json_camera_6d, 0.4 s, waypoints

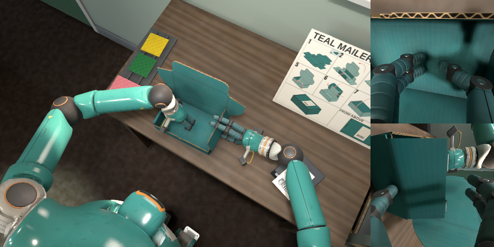R 115 19 952, -81 -32 49, -34 -41 -84, 107, tips 0 -63 145, 12 61 147, -12 61 147. L -6 -2 1076, 29 34 89, -82 -40 42, 18, tips 0 17 144, 12 -17 147, -12 -18 147. Base. Camera 1042, -8 -31 -95
{"right": {"position": [0.115, 0.019, 0.952], "rotation": [-0.471, 0.853, -0.226, -0.345, -0.413, -0.843], "gripper": 0.107, "thumb": [0.000, -0.063, 0.145], "index": [0.012, 0.061, 0.147], "middle": [-0.012, 0.061, 0.147]}, "left": {"position": [-0.006, -0.002, 1.076], "rotation": [-0.498, 0.851, -0.167, -0.818, -0.397, 0.416], "gripper": 0.018, "thumb": [0.000, 0.017, 0.144], "index": [0.012, -0.017, 0.147], "middle": [-0.012, -0.018, 0.147]}, "base": [0.000, 0.000, 0.000]}

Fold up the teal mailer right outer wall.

{"right": {"position": [0.159, 0.042, 0.954], "rotation": [-0.479, 0.848, -0.226, -0.351, -0.421, -0.836], "gripper": 0.101, "thumb": [0.000, -0.057, 0.146], "index": [0.012, 0.061, 0.147], "middle": [-0.012, 0.061, 0.147]}, "left": {"position": [-0.006, 0.002, 1.089], "rotation": [-0.498, 0.850, -0.172, -0.817, -0.393, 0.423], "gripper": 0.033, "thumb": [0.000, 0.033, 0.149], "index": [0.012, -0.018, 0.147], "middle": [-0.012, -0.018, 0.147]}, "base": [0.000, 0.000, 0.000]}
